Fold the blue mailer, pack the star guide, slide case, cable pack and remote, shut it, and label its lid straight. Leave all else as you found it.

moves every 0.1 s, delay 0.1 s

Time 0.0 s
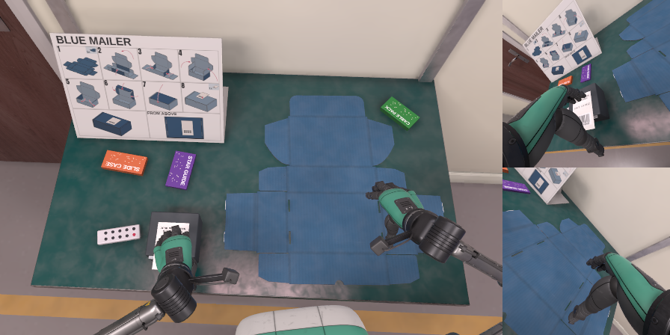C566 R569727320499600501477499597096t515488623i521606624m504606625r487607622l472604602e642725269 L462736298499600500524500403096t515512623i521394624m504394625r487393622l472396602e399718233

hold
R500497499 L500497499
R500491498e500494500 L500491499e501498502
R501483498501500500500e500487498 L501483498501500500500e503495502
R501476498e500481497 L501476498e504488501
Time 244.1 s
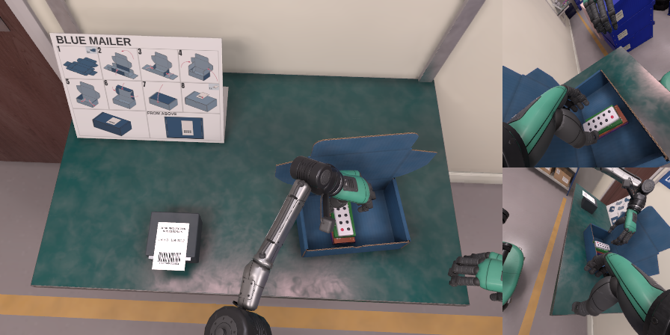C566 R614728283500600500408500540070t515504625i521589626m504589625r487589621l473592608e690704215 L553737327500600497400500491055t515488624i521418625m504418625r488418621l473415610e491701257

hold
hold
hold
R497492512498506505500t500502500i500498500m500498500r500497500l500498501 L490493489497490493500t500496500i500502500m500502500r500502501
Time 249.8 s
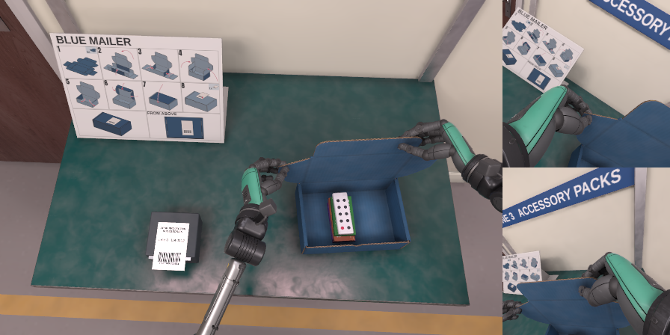C566 R576693352421556524516482597000t516537623i522549624m505550624r488550621l473553610e647719255 L515718345572542555560500420000t514456623i519445625m505440625r487440621l472444609e464723224

R501501491518507503500i497482491m500492496 L500500497
R501503488522509504500 L500500496
R500504488524509504500 L500500497
R500505489524505503500 L500500497
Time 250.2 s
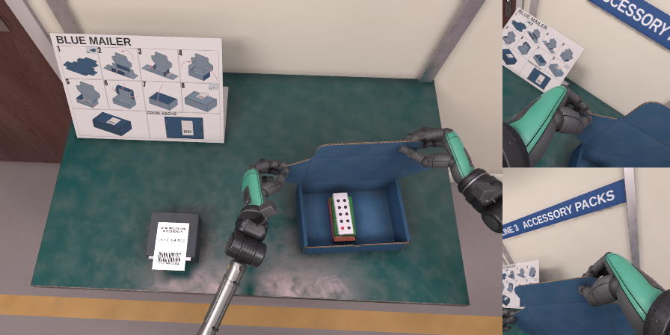C566 R577693350422547540524464590000t516537623i521549625m504549624r488550621l472553609e648727248 L515718344572542555560500420000t514456623i519445625m504440625r487440621l472444609e464723223

R500507489525500502500 L500501497
R501509489525497501500 L500501497
R501511489526496500500 L501501497
R501513491526496499500 L500500498499500500500
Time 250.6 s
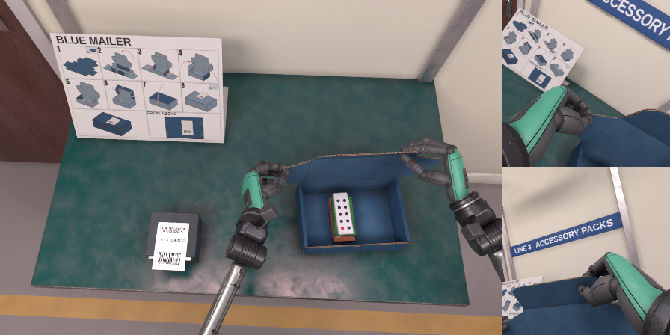C566 R577694346421532553526440575000t516537623i521550625m504549624r488549621l473552609e650735238 L515718343572542555561500420000t515456623i519445625m504440625r487440621l472444609e463723222

R501515492526496499500i498480490m501494497 L500500500
R501516494525495497500
R501518495524494494500 Lm500508496l500501500
R501520496523494492500i498478489m500492496
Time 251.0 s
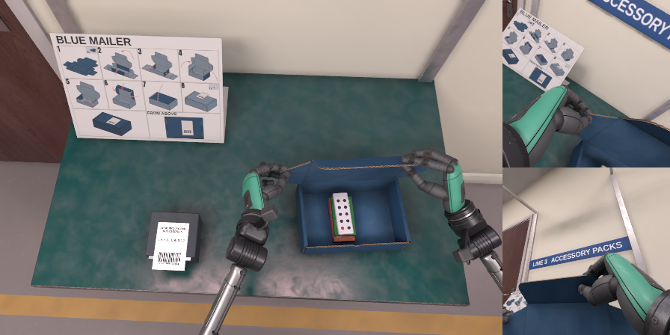C566 R577697341417512555519414547000t517539623i521551625m505549625r488549621l473551609e655734235 L515718342572543555560500420000t514456623i519445625m504440625r487440621l472444609e463723222

R501522497522495491500t501527487i497477488
R500523499522496489500
R500525501522497488500
R500525502522499488500
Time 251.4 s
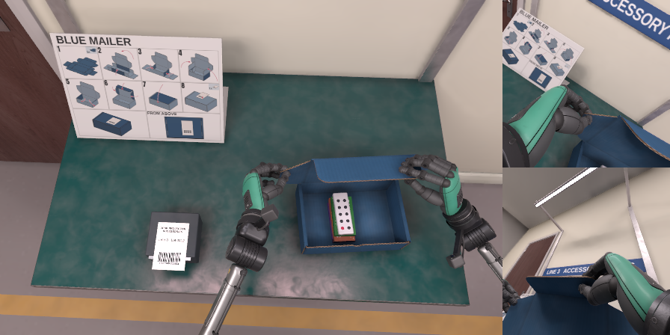C566 R578702338415505552505402518000t517539623i522551626m504550625r488550621l473551609e657730239 L515718342572543555560500420000t515456623i519445625m504441624r488441621l472445609e463723222

R500524503522500489500
R500523504522502489500t502529486i497480490m501491495r501495498
R500524505522503489500
R499524506521504489500
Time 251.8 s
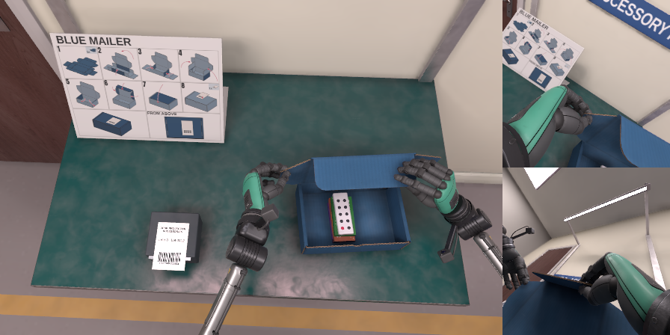C566 R577709339415500553490402485000t515537624i522549625m504551625r488552622l473551609e653729243 L515718342572543555560500420000t515456623i519445625m504441624r488441621l472445609e463723222

R499523507519505489500
R499519506511504492500
Rt502522491i498484493m501491496r501495498
R500512504t501508498i499494498m500496499r500498499 Lt504473486i500520491
